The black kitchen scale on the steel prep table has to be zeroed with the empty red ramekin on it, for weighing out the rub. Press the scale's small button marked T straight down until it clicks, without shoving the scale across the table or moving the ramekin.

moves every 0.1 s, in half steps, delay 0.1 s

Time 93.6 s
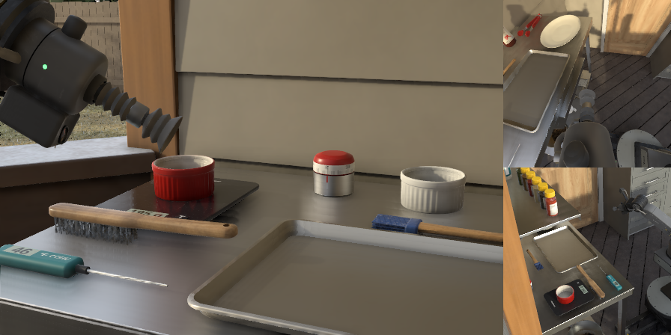C515 R487521341585551490496488401040e373543330

hold
B504500500
B515500500
B530499500
B543499501
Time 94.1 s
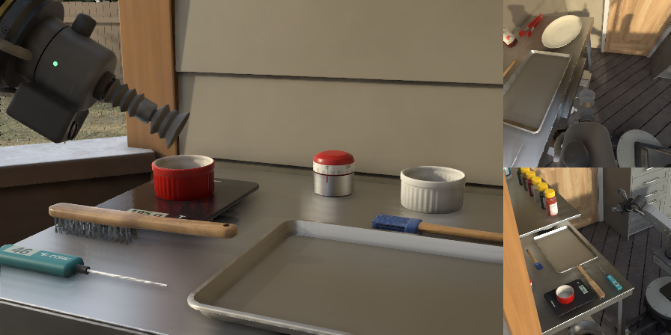C515 R489521345585551490496488401040e374543333

B552500501
B556499501
B556499501
B552499501
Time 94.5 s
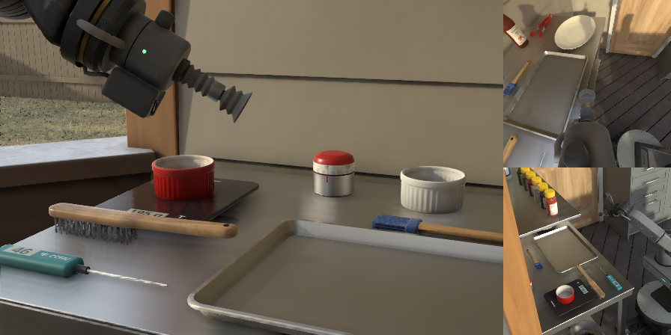C515 R498521367585551490496488401040e383543353

B544499500
B533500500
B519499500
hold
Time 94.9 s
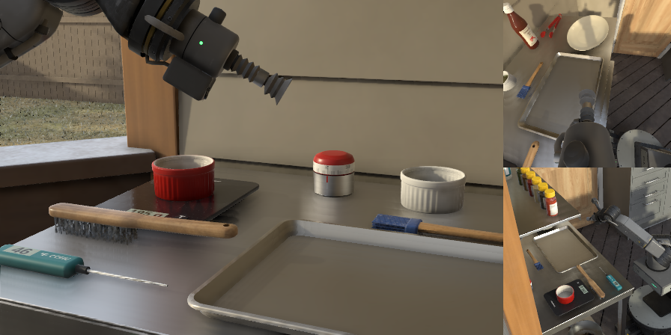C515 R505521384585551490496488401040e390543371

hold
hold
hold
hold
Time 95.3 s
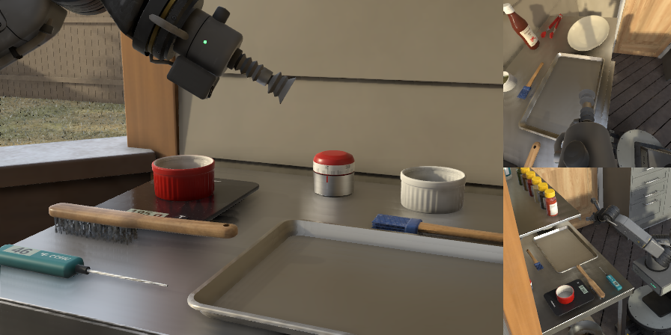C515 R505521384585551490496488401040e391543373

R491504515500496506500
R482510531502490510500
R471516546502486516500
R465520557503484523500
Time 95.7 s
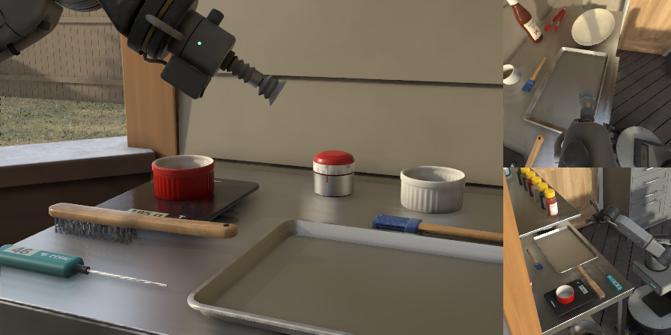C515 R502522389583556495502489401040e390542372

R462522565503480524500
R458526571503478524500
R456528572504478526500
R458530571505478528500
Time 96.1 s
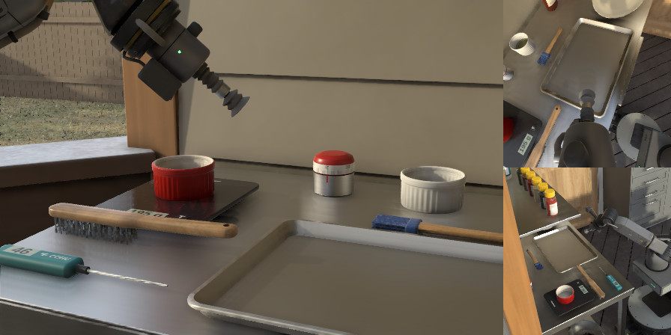C515 R493528404571570508518493402040e390537368

R458534571505478528500
R457536569504478526500
R459536569504478526500
R461540568504478526500
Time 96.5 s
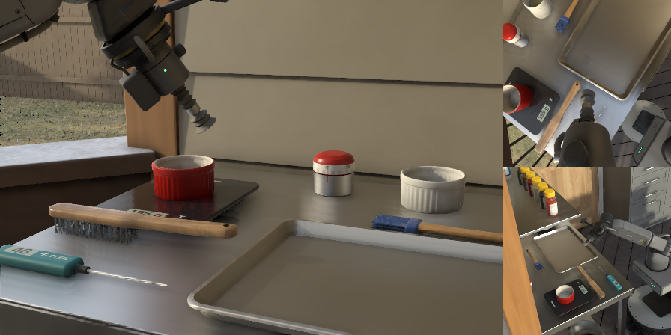C515 R484535420552583521535502406040e392533366

R462544565504478526500
R463548563504478526500
R466548555504478526500
R471546546503482523500
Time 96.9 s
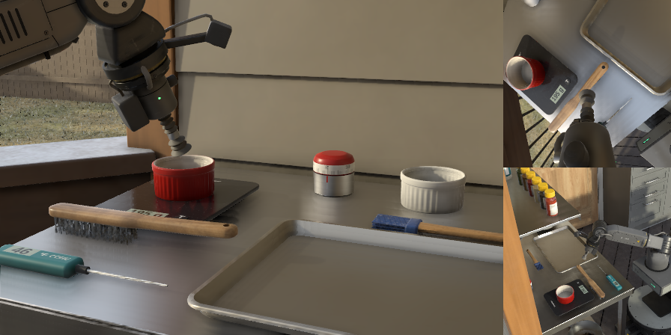C515 R475546434530590530549513414040e396531367

R479542534503486518500
R485536526503488514500
R492526516502490510500
R494518511501494508500
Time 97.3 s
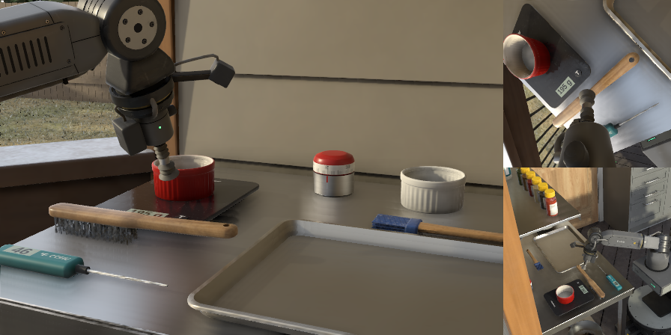C515 R471554442515593534556521420040e400530368

R497510503
hold
R500500500
hold
R501500502
R503504514
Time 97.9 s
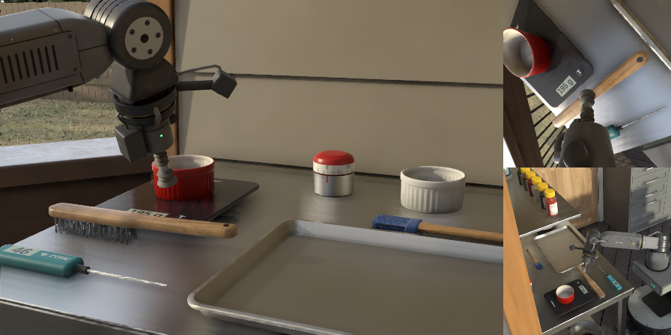C515 R470556442512593535556523421040e401530368

R507508527
R510516539
R509522544
R508530540
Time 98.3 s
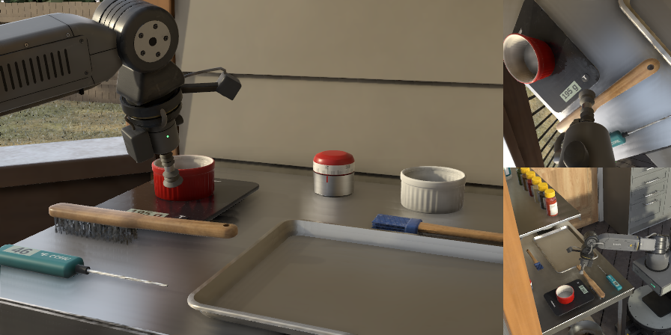C515 R472558448512593535556522421040e405533372

R507536532
R505536522
R504532509
R501526502
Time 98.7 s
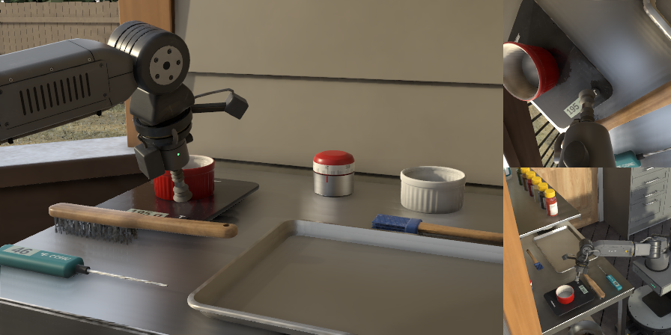C515 R473566455512593535556522420040e408538376

R500520500
R500516500
R500514500
R500512500
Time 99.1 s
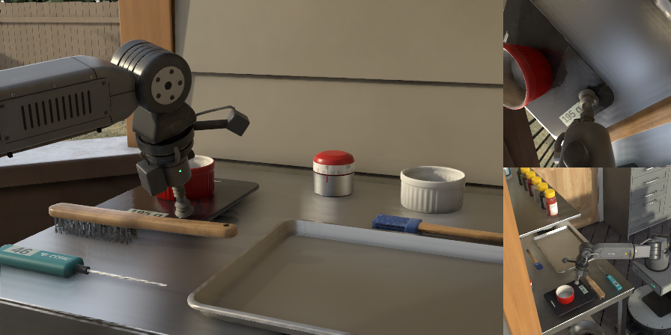C515 R473570456512593535557523421040e407539376

R500510500
hold
hold
R500504500
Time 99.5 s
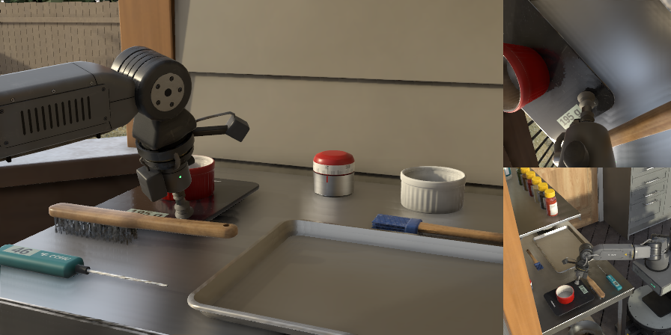C515 R473572456512593535556523421040e407539377

hold
R500500500
R500484500
R500464500
R500440496
R498422490
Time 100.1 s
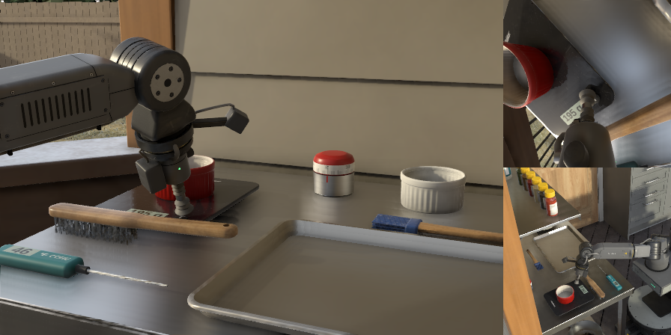C515 R473568456512593535556522421040e408538376

R493414477
R487412462
R481422449
R481440443e471470466
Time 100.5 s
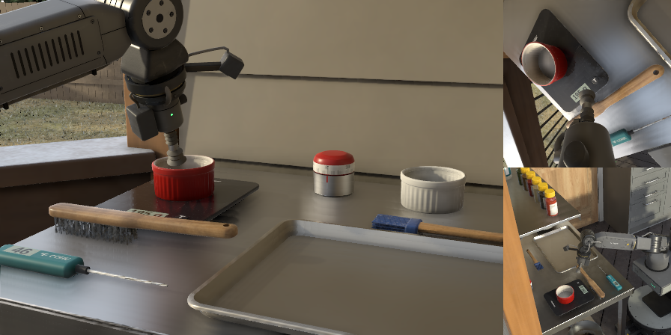C515 R472549450512593535556523421040e410531372

R483458447
R484472457
R492482469
R494490479
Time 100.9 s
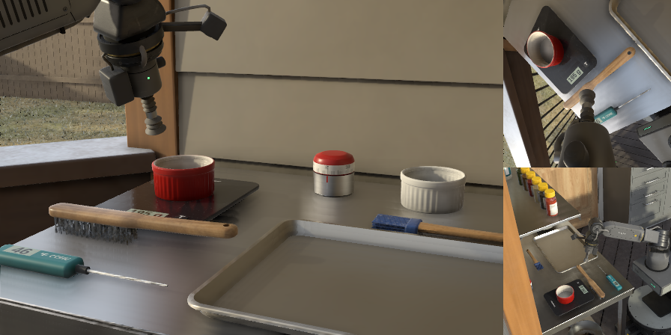C515 R468539439512593535556523421040e404525364

R496496491
hold
hold
R500500500
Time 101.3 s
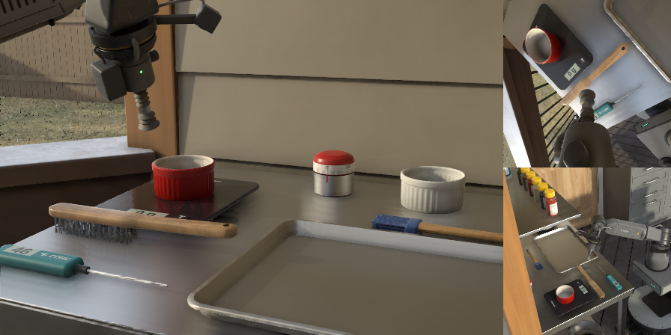C515 R467538436512593535556523421040e402524363

hold
hold
hold
hold
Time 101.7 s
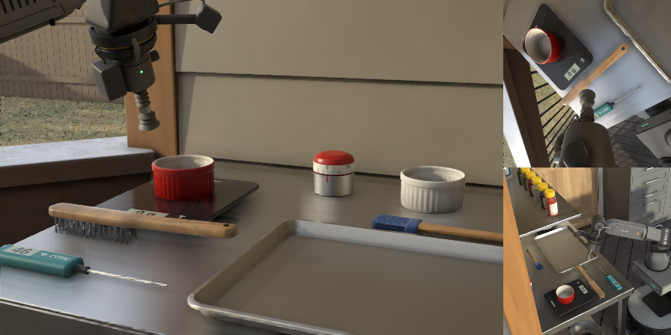C515 R467538436512593535556523421040e402524363

hold
hold
hold
hold
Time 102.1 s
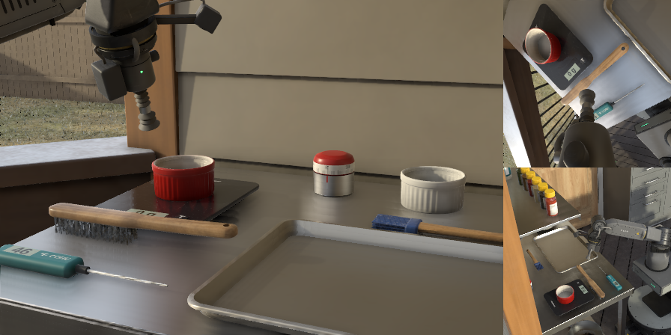C515 R467538436512593535556523421040e402524363

done
